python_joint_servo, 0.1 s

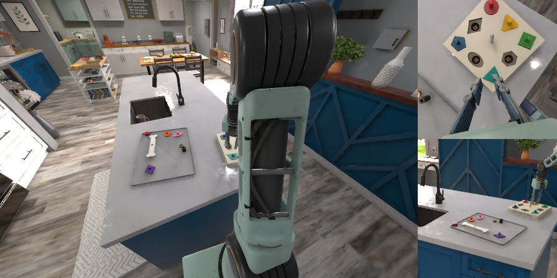R joints -1 17 -19 113 2 39 17, 487 -150 128, 17 -13 -98, -58 -82 0, 30. Torso joints 405. Base. Head -16 41. Camera 1 112 630, 73 -20 -65, -27 -96 0
arm.servo_j([-0.014, 0.291, -0.334, 1.979, 0.039, 0.682, 0.291])
arm.gripper.move(0.030)
torso.move(0.405)
base.move(0.000, 0.000, 0.000)
head.move(-0.273, 0.711)

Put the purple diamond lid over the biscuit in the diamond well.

arm.servo_j([-0.121, 0.285, -0.321, 1.981, 0.009, 0.710, 0.447])
